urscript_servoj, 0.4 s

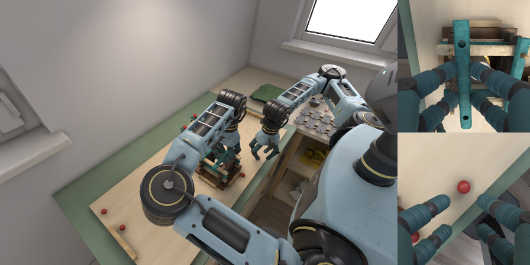R joints 100 62 -99 142 -87 86 39, 306 -171 72, 0 0 -100, -75 -66 0, 26, tips 19 -21 131, 19 21 131, -19 21 131, -19 -21 131. L joints 104 18 -89 102 -76 93 85, 389 -6 154, 0 1 -100, 100 0 0, 8, tips 19 12 131, 19 -13 131, -19 -11 131, -19 14 131. Torso joints 552. Base. Camera 174 390 681, 47 -56 -69, -77 -64 -1
servoj([1.7475, 1.0770, -1.7325, 2.4846, -1.5266, 1.5017, 0.6811]) # right
rq_move(196) # right
set_thumb([0.019, -0.021, 0.131]) # right
set_index([0.019, 0.021, 0.131]) # right
set_middle([-0.019, 0.021, 0.131]) # right
set_ring([-0.019, -0.021, 0.131]) # right
servoj([1.8169, 0.3096, -1.5536, 1.7813, -1.3251, 1.6159, 1.4776]) # left
rq_move(236) # left
set_thumb([0.019, 0.012, 0.131]) # left
set_index([0.019, -0.013, 0.131]) # left
set_middle([-0.019, -0.011, 0.131]) # left
set_ring([-0.019, 0.014, 0.131]) # left
set_torso([0.552])
set_base([0.000, 0.000, 0.0000])

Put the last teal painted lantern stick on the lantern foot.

servoj([1.7340, 1.0772, -1.7449, 2.4846, -1.5495, 1.4915, 0.6817]) # right
set_middle([-0.019, 0.022, 0.131]) # right
servoj([1.8142, 0.2894, -1.5509, 1.7903, -1.3315, 1.6022, 1.4834]) # left
rq_move(255) # left
set_thumb([0.019, -0.002, 0.125]) # left
set_index([0.019, 0.007, 0.121]) # left
set_middle([-0.019, 0.008, 0.121]) # left
set_ring([-0.019, -0.007, 0.122]) # left
set_base([0.000, 0.000, -0.0003])
